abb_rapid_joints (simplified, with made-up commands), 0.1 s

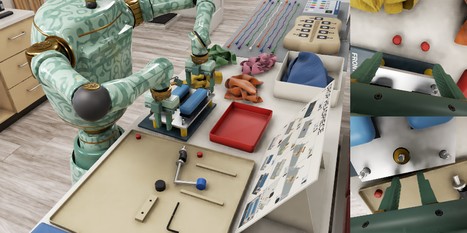R joints 102 31 -100 121 -125 98 -27, 409 -98 60, 0 -1 -100, 100 -6 0, 30. L joints 112 45 -111 122 -118 90 -44, 428 186 63, -1 2 -100, 100 -5 -1, 90. Torso joints 242. Base. Camera 881 -894 737, -39 72 -57, 90 44 -6
T_ROB_R: MoveAbsJ [102.2,31.5,-100.2,120.6,-125.4,98.2,-27.0], v10, fine, tool0;
T_ROB_R: g_MoveTo 30.1;
T_ROB_L: MoveAbsJ [112.0,45.0,-111.5,121.8,-117.7,89.5,-43.8], v10, fine, tool0;
T_ROB_L: g_MoveTo 90.0;
Set_torso [242.3];
Set_base [0.0,0.0,0.0];

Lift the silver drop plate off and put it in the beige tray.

T_ROB_R: MoveAbsJ [102.2,31.4,-100.2,120.5,-125.2,98.2,-27.1], v10, fine, tool0;
T_ROB_R: g_MoveTo 70.1;
T_ROB_L: MoveAbsJ [111.8,44.3,-111.3,121.6,-117.7,89.6,-43.3], v30, fine, tool0;
Set_base [0.0,0.2,0.0];
